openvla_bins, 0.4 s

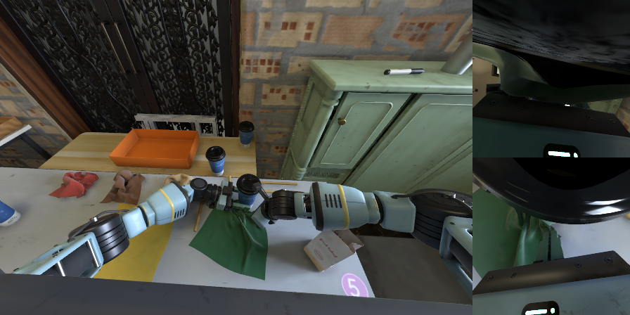R 71 227 627, -32 43 84, 67 -53 52, 2. L 47 177 658, 96 23 15, 6 -71 70, 58. Base. Head 3 45. Camera 629, 0 -71 -71

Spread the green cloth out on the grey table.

141 123 131 136 96 110 1 128 128 128 128 128 128 121 128 128 128 128 128
